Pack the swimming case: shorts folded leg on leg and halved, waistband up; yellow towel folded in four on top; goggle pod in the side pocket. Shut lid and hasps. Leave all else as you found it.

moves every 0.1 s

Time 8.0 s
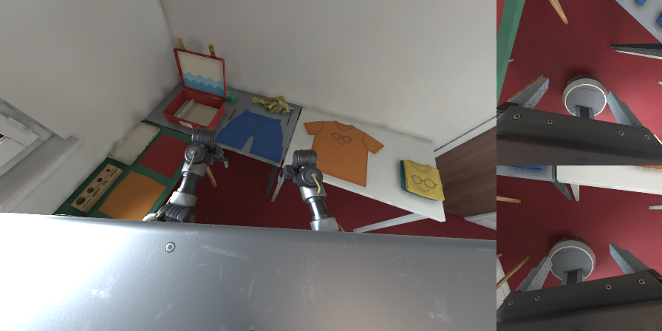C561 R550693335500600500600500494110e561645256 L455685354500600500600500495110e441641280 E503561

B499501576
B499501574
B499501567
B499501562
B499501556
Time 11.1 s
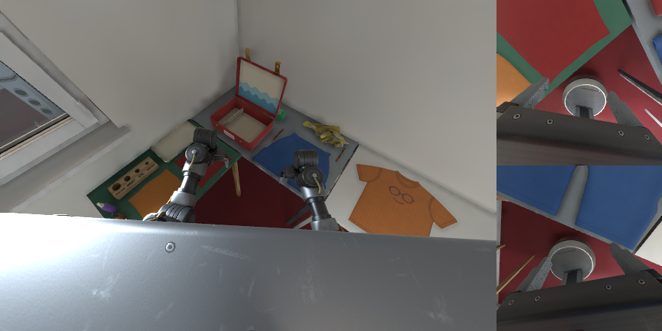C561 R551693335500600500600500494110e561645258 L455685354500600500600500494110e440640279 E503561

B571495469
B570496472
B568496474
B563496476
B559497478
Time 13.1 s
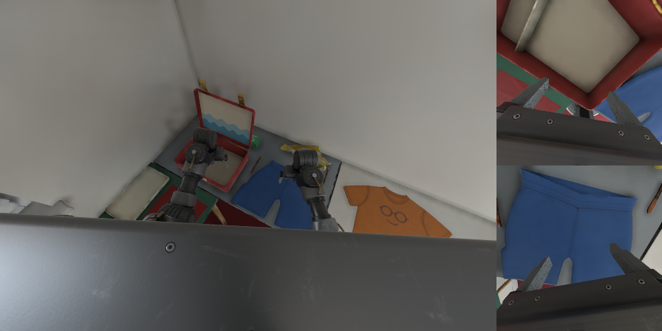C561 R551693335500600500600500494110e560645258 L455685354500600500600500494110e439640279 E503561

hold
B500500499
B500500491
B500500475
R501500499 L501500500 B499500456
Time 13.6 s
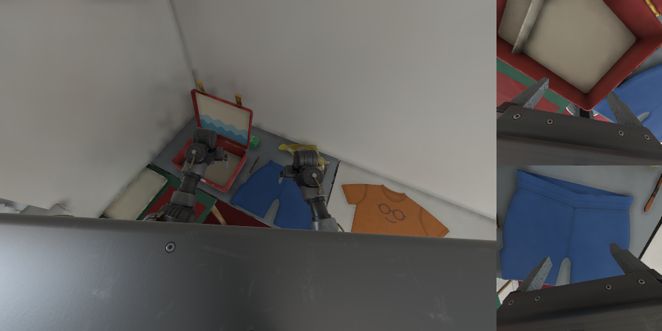C561 R551693335500600500600500494110e561645258 L455685354500600500600500495110e440640279 E503561

L503499500 B499500443
R503500499 L503499500 B499500438
B500500441
B500500453
B499500471
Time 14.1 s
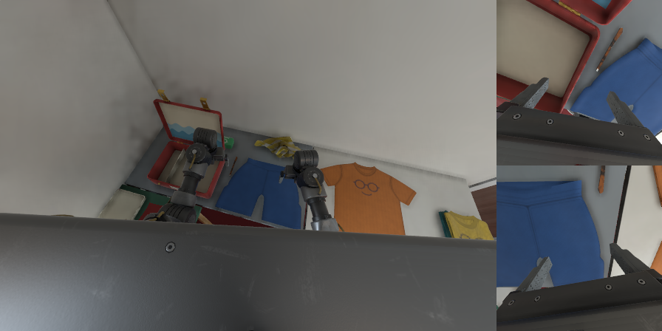C561 R551693335500600500600500494110e559645258 L455685354500600500600500494110e438640279 E503561

B499500488
R497500500 L497500499
hold
hold
hold
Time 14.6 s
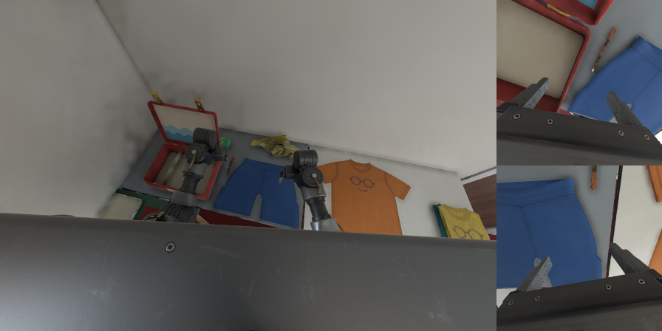C561 R551693335500600500600500494110e560645258 L455685354500600500600500495110e439640279 E503561

hold
R500503500e500503500 L500503500e500503500
R500510500e500511500 L500511500e500511500
R500518500e500519500 L500518500e500519500
R500522500e500523500 L500521500e500523500
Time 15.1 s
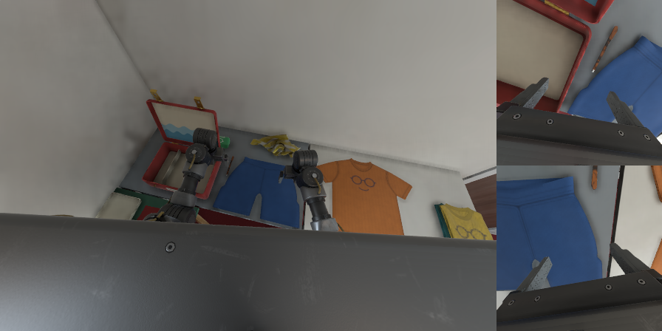C561 R551693335500600500600500494110e560645258 L455685354500600500600500495110e439640279 E503561

R500519500e500519500 L500518500e500519500
R500510500e500511500 L500510500e500511500
hold
hold
hold
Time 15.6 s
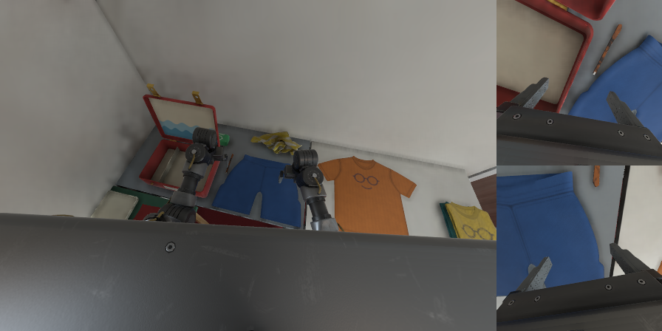C561 R551693335500600500600500494110e560645258 L455685354500600500600500495110e439640279 E503561

L500501500
hold
hold
hold
Le505500500
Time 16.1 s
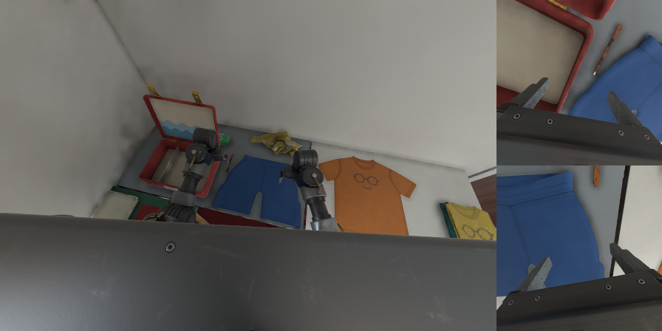C561 R551693335500600500600500494110e560645258 L455685354500600500600500494110e439640279 E503561

hold
R500500500500500500460 L501500499500500500460e508499500
R500500502501499500460 L507500496502502499460e508501495
R500499505502498500460 L514500492503505498460
R500498507503497501460 L520500487505507498460
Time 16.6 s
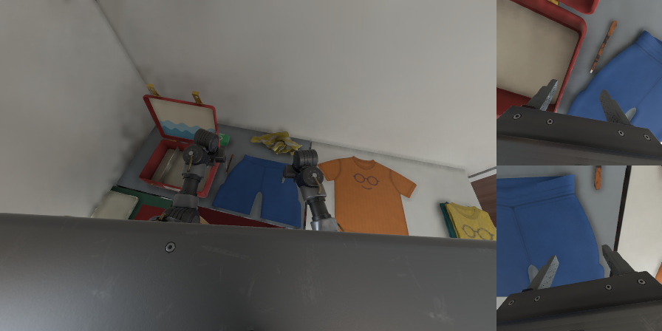C561 R551693336500600502600500496076e560645258 L458685352502600503600499490073e443641277 E503561

R500498508504497501463 L524499485505508498466
R500498508504497501500 L527500484506508498500
R500498509504497501500 L529500483506509497500
R499499511504496501500 L531501481507510497500
R499499512505495501500 L533500480508510496500
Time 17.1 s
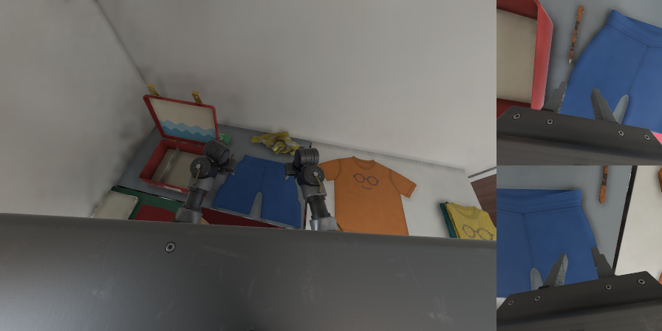C561 R550692341498600508600502502046e559644259 L472685344507599513597497475046e444644266 E503561

R499499512505495501500 L535500479508511496500
R499499512506495501500 L537501478508512496500
R498500513506495501500 L538501477507513496500
R498500513506495501500 L539502476506514495500
R498500514506495501500 L540502476505515494500
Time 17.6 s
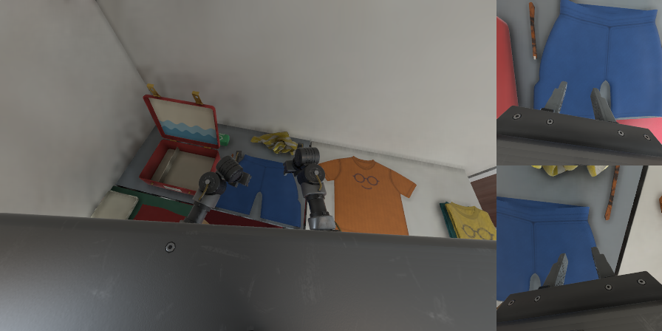C561 R550692347495598517599503511046e557644260 L491685333518596522589494454046e442645256 E503561

R498500514506495501500 L541504474505516494500
R496501514506494502500 L541505474505516494500
R496502514506494502500 L540506474504516494500
R495504515506494501500 L541508474504516494500
R496505515506495501500 L540508475504516495500
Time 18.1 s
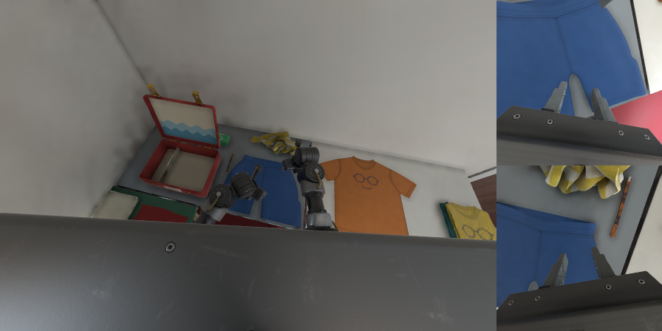C561 R548693354490596527598504521046e554643262 L511688320533592523572491431046e441646252 E503561

R496506514505495501500 L540509475504516495500
R496506513505495501500 L540509476504515494500e496499510
R496507512505495501500 L539510477504514494500e497499512
R496507511505495501500 L537510479504514495500e501499512
R497508510505496501500 L536512479504513496500e506498511
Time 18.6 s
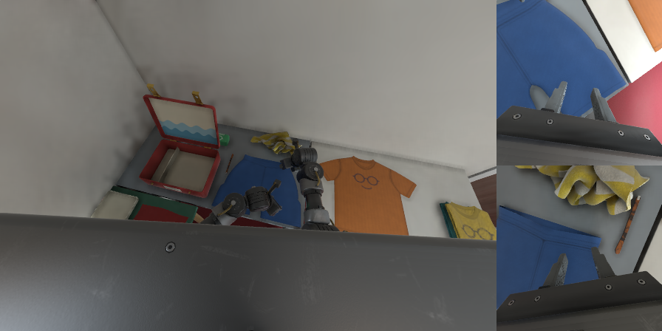C561 R546696361486593534595503530046e552642264 L530693308546587519552492415046e439646257 E503561

R497508509504496500500 L535512481505512497500e509497512
R498509507503496500500 L533513482505510498500
R498510507503496499500 L531514483505509499500
R499511506503497499500 L529515484504509499500
R499510505502497500500 L526515486503508499500
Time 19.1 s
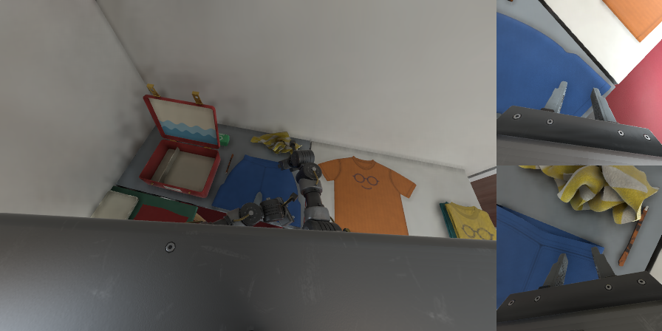C561 R545702364485591538593501536046e553642266 L546701299551584518537497407046e445644262 E503561

R499509504502498500500 L523513488503507499500
R499508503502498500500 L520511490503506499500
R500506502 L513507494502504499500
L505503497
hold
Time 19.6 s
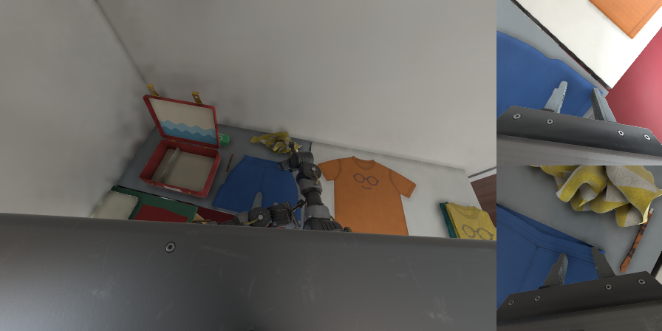C561 R545704365484591539593500538046e554642268 L553704296553583517530500405046e451643264 E503561

hold
hold
hold
Le497499510
Le496498517
R499501500 L500501500e497497517
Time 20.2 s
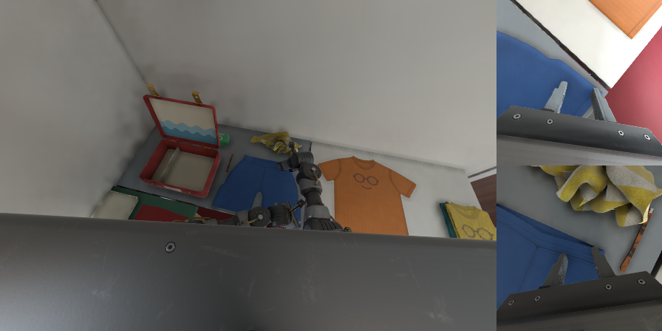C561 R545704365484591539593500538046e554642268 L553704296553583517530500405046e450642267 E503561

R500504501 L500504499e499498508
R500506501 L500506499
R501507500 L500507499
R501506500 L500507500
R501507501 L500507500
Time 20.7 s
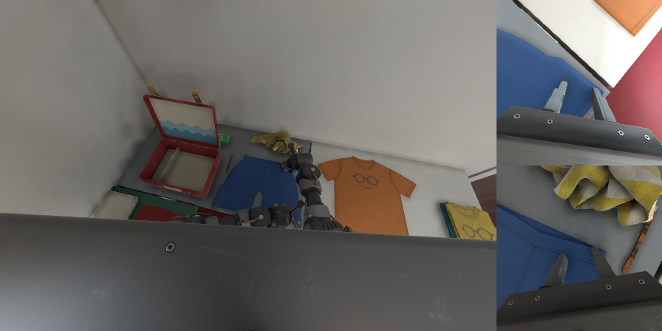C561 R545707366484591539593500538046e554642268 L553707296553583517530500405046e451642269 E503561

R500506501 L500505500
hold
L500501499
hold
hold
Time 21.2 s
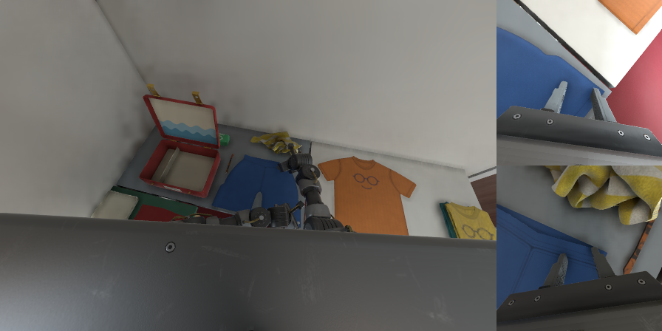C561 R545708366484591539593500538046e554641269 L553708296553583517530500405046e451642269 E503561

hold
R500501500
R500502500 L500502500e500498506
hold
R500502500 L500503500
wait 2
